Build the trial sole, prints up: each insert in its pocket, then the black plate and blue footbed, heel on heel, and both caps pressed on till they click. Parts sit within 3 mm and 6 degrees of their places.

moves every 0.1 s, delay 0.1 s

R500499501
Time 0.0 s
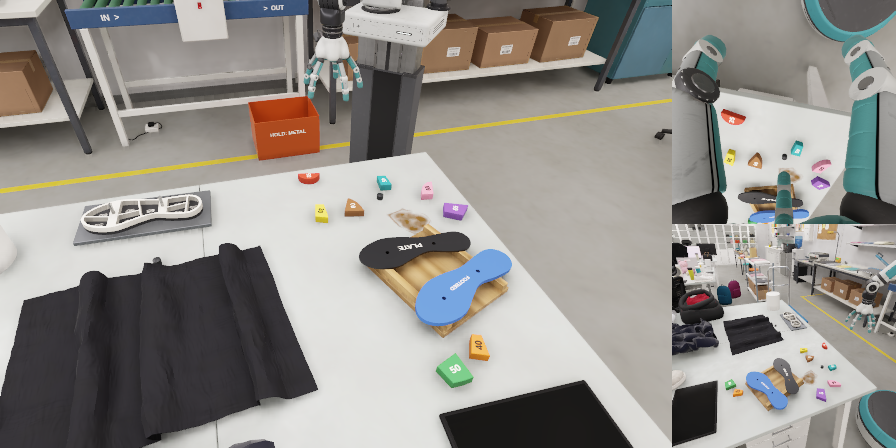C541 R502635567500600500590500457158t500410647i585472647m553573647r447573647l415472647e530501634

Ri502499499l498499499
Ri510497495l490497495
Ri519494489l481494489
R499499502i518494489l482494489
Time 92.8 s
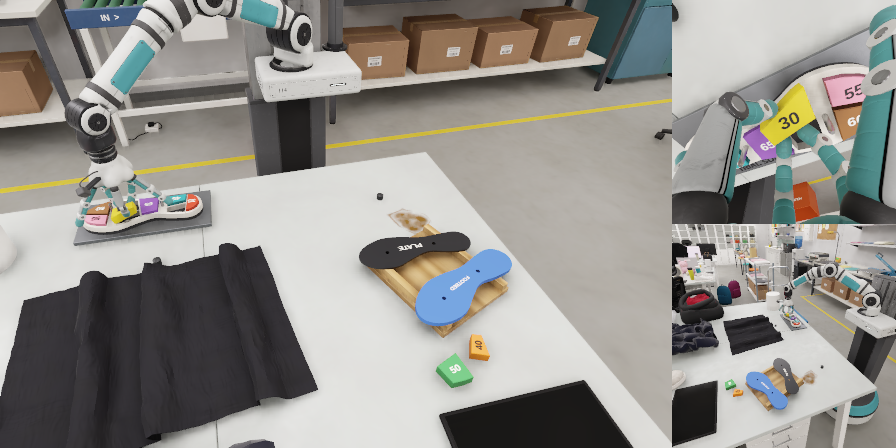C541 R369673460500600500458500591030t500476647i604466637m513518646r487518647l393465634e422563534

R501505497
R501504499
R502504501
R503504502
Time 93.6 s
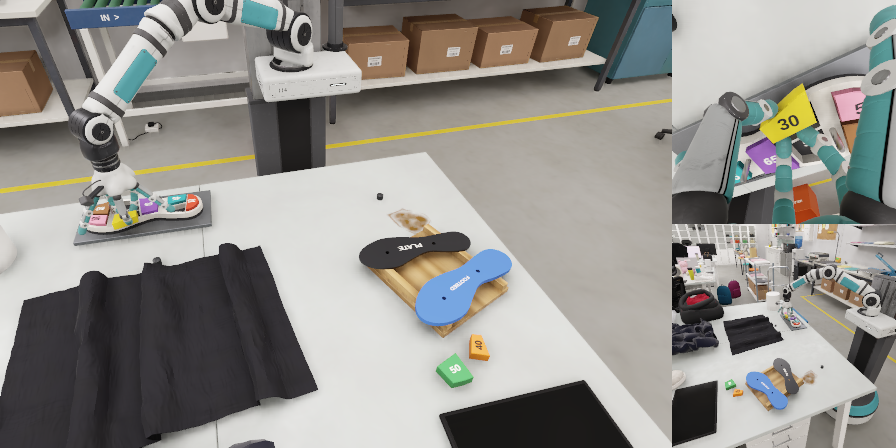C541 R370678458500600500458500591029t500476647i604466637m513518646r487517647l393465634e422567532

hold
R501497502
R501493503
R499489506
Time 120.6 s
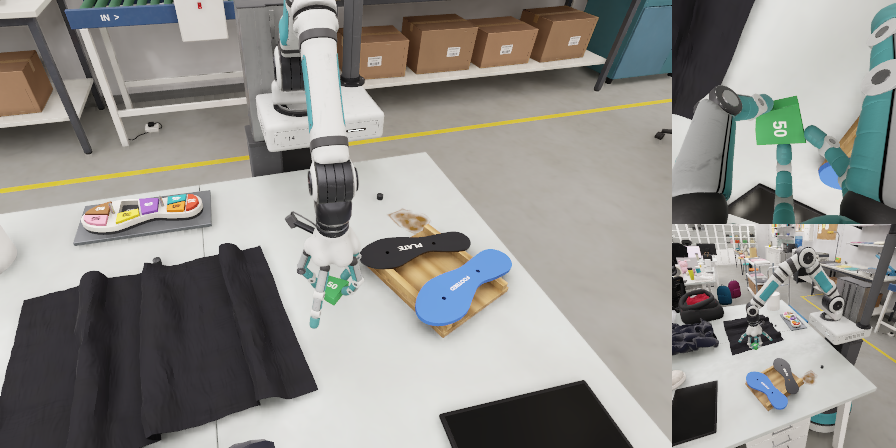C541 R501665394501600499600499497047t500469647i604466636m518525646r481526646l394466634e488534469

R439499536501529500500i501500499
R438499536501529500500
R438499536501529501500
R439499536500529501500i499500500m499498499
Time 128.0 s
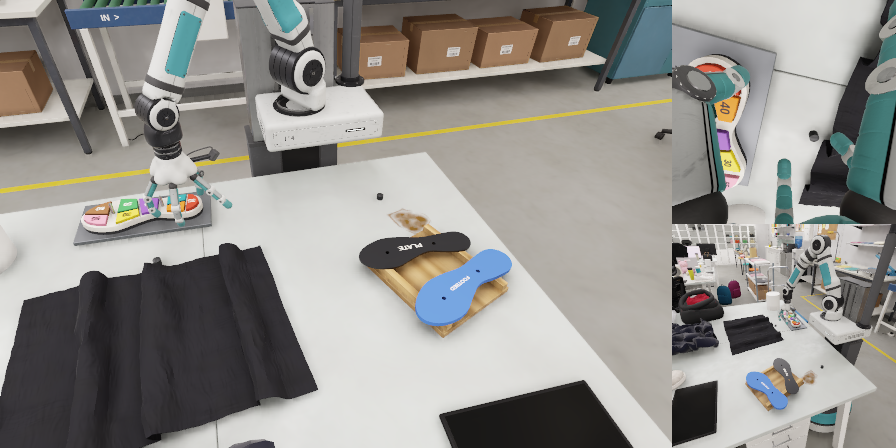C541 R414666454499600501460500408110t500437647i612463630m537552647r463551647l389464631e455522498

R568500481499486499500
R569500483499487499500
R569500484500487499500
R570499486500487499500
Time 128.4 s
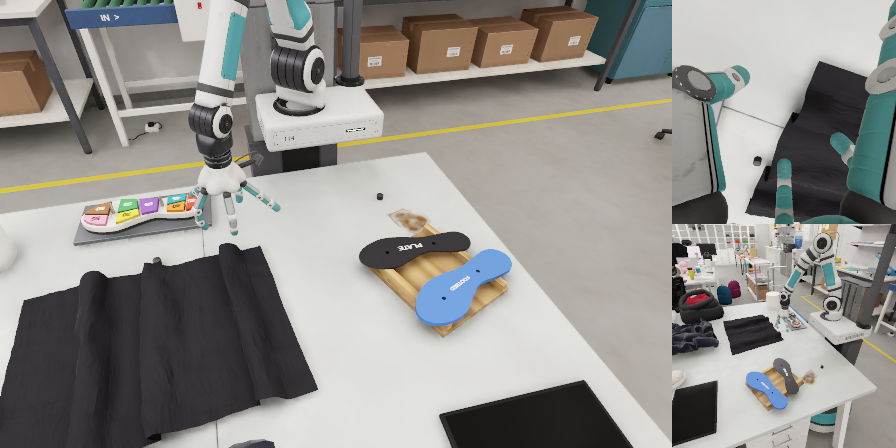C541 R444666446499600500479500402111t500437647i612463630m537552647r463551647l389464631e467519498

R570499487500487498500
R570500489500487498500
R570500490500486498500
R570499491499486499500
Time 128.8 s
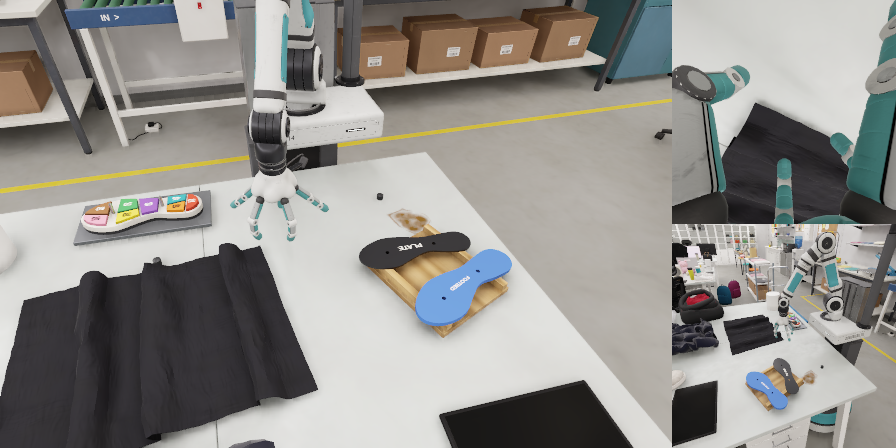C541 R474666441499600501499501400111t500437647i612463630m537552647r463551647l389464631e477519497

R570499492499487499500
R571500494500487498500
R571500495500487498500
R571499496500487498500
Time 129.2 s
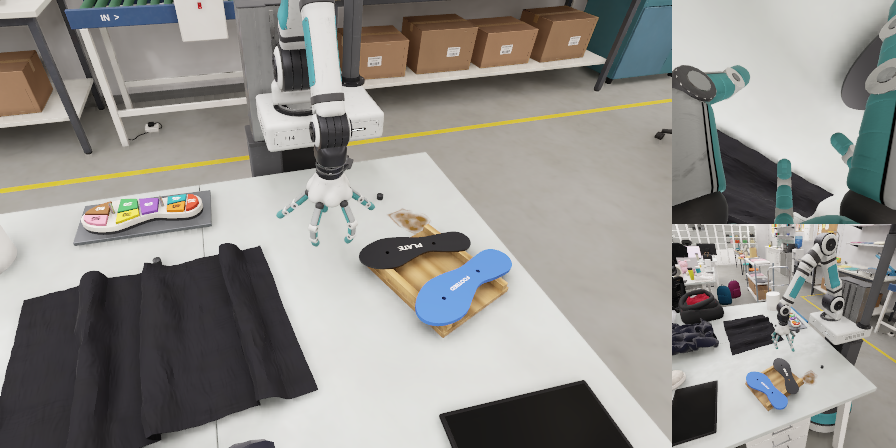C541 R505666438499600500520500402111t500437647i612463630m537552647r463551647l389464631e487520494

R571499498500486499500
R570500499500486499500
R568500500500487498500
R559501501500489498500
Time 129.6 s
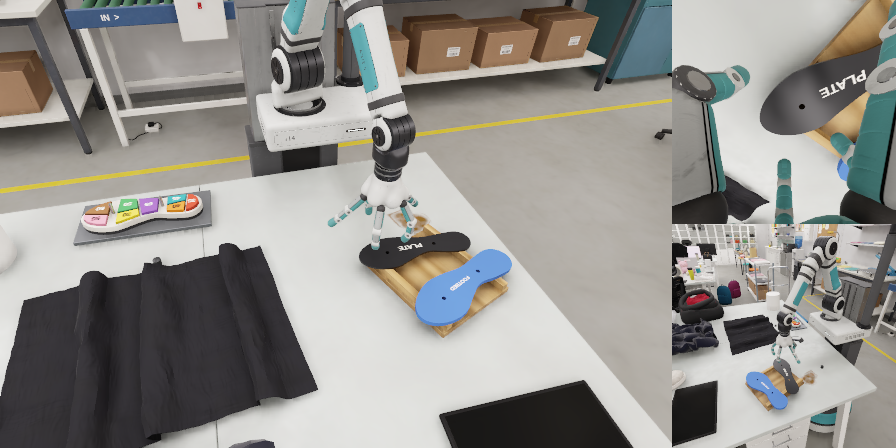C541 R536666437499600500539500408111t500437647i612463630m537552647r463551647l389464631e500523491

R546504502501492499500
R528508501500495499500
R514510500500497499500
R505506500
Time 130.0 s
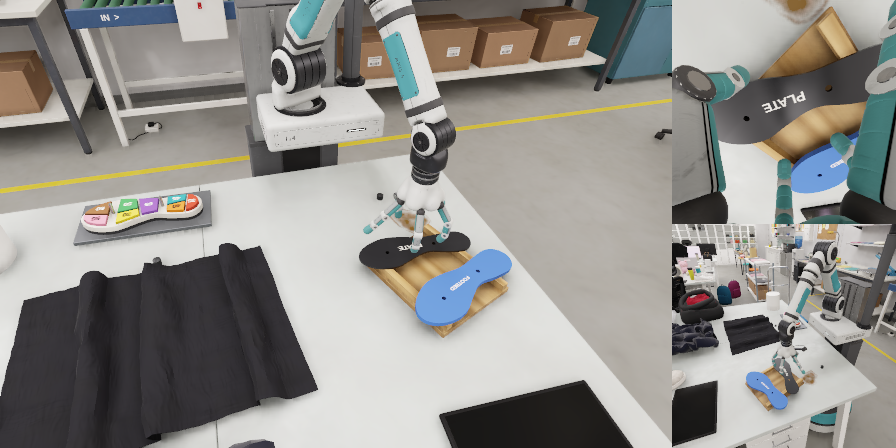C541 R554669438499600500549501413111t500437647i612463630m537552647r463551647l389464631e510528488

hold
hold
hold
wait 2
R497499500
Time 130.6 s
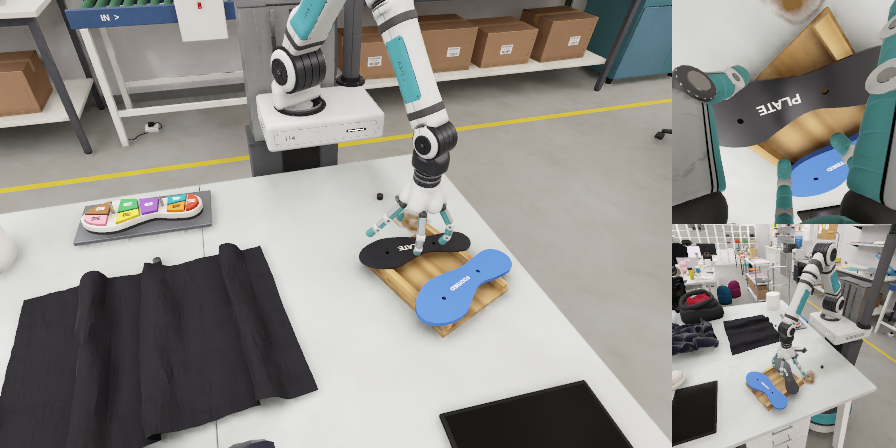C541 R555670437500600500550501413111t500437647i612463630m537552647r463551647l389464631e511529486

hold
R498499501
hold
hold
R499504501t500502500m499499500r500499500l498500498
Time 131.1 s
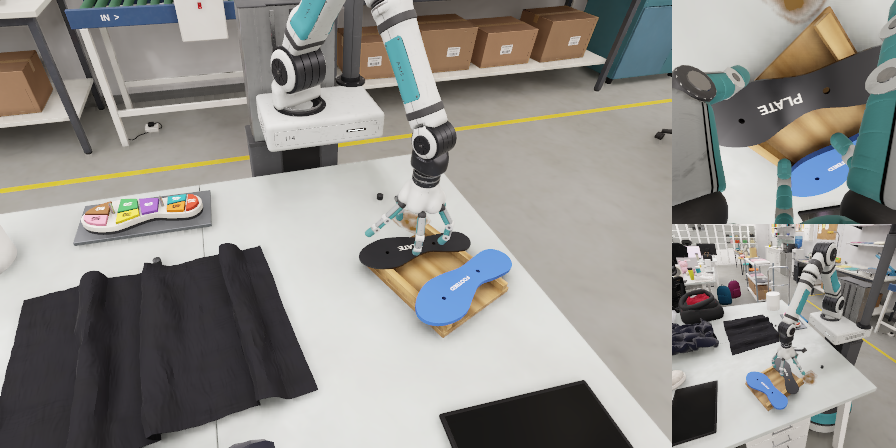C541 R554670437500600500550500413111t500437647i612463630m537552647r463551647l389464631e511529486

R499509502t500505500m497496500r502496500
R499515502t500505500
R499519501t500504500m497496500r502496500l498499498
R499519501m499498500r501499500
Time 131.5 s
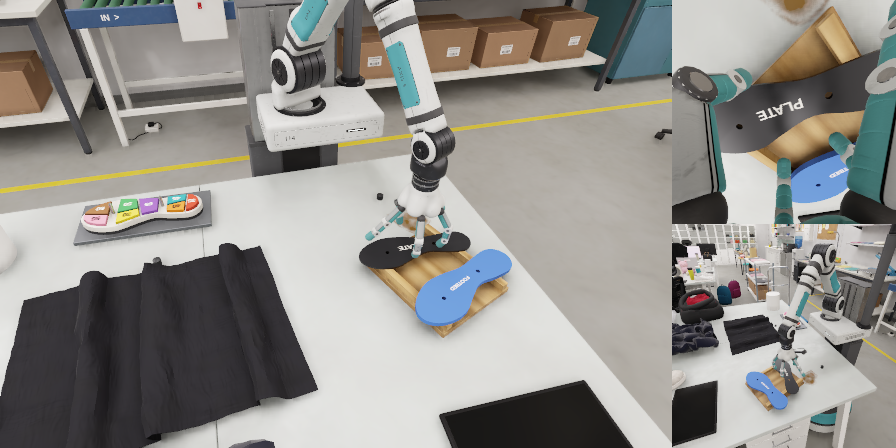C541 R554674438500600500550501413104t500441647i612463630m535549647r464549647l390465632e513531485

R499515501t500509499i498501502m495493499r505494499l500499499
R499510501t500501500i500500499m500499500r501500500l498499498
R499505501i501500499r501499500l497499497
R499501500m502502500l496499496
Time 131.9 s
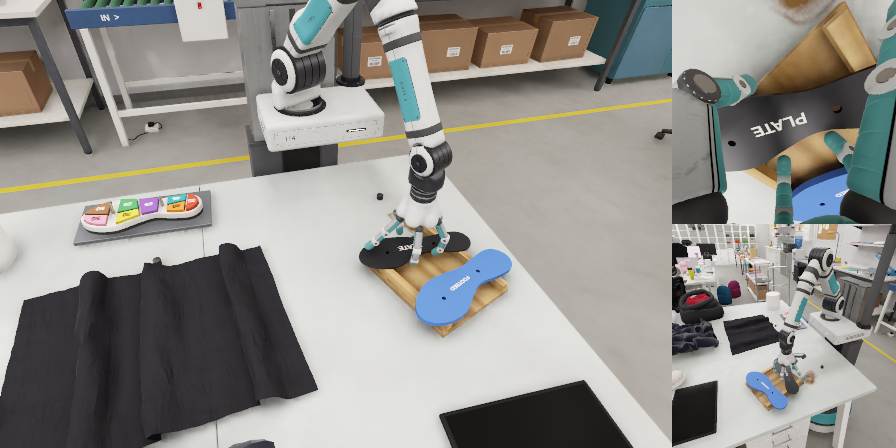C541 R554681438499600500550501413093t500447646i611464631m532544646r467545647l391464632e516534481

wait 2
Rl498499498
Rt500511500i501499498m494492500r506492500l496499496
Rt500508503m497496502r503496502
Ri501500499m497496502r503496502l496499496
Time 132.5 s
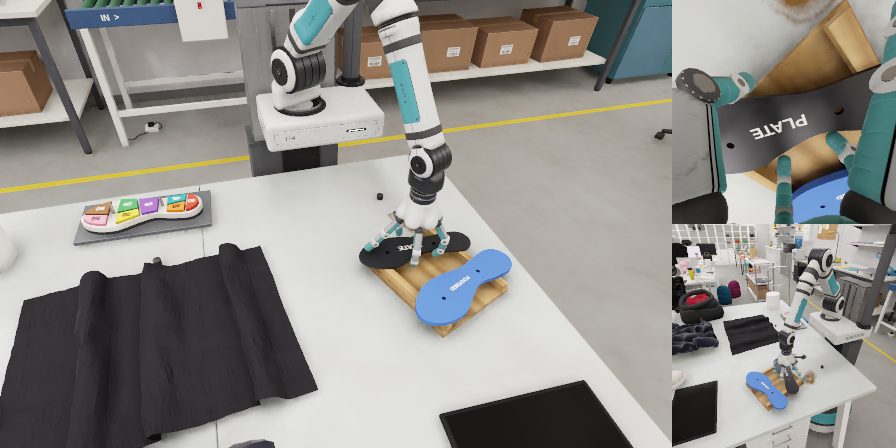C541 R554682438500600500550501413095t500445647i613463629m533545646r468545647l390464631e516535481

Rt500507503i498501501m497496502r503496502
Rt500507503m497496502r503496502
Rt500507503m497496502r503496502l496499496
Rt500508502m497496502r502495502
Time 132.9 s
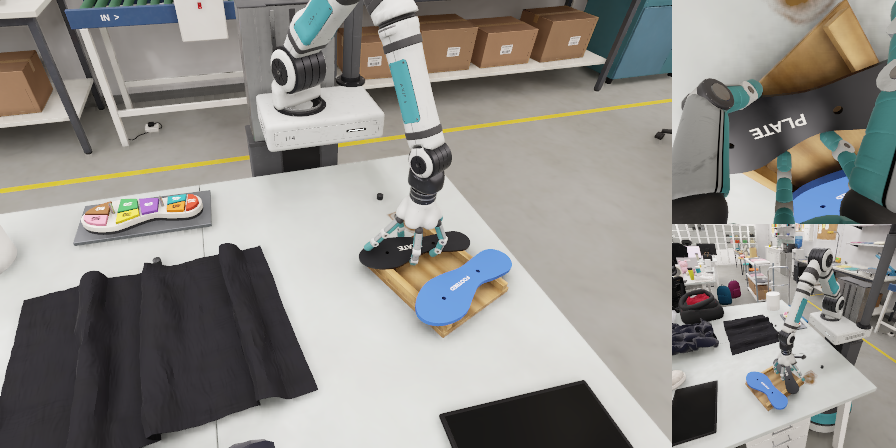C541 R554682438500600500550501413082t500453651i611464629m529541649r471541649l388464630e516535481

Rt500509502
Rt500509501m498495501r501494501l496498496
Rt500510501m498495502r501494502
Rt500513500m499494501r500494501
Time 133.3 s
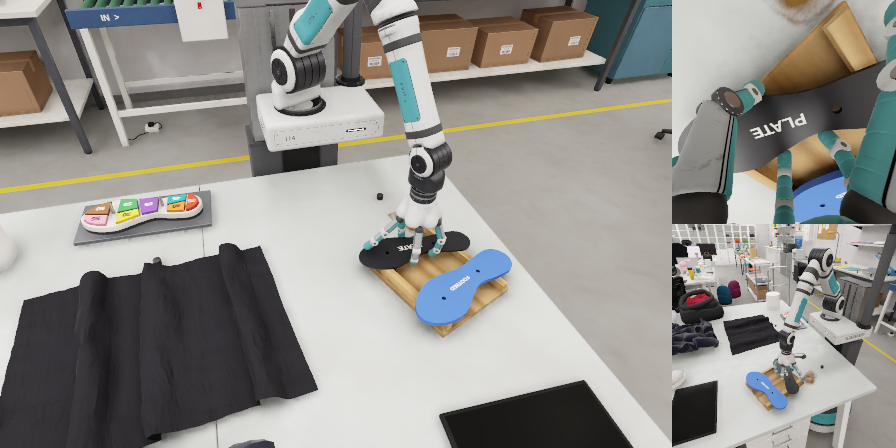C541 R554681438499600501550501413080t500455654i610464631m528540651r471541652l387463629e516535481

Rm500494501r500493501l497499497
hold
hold
R499496500
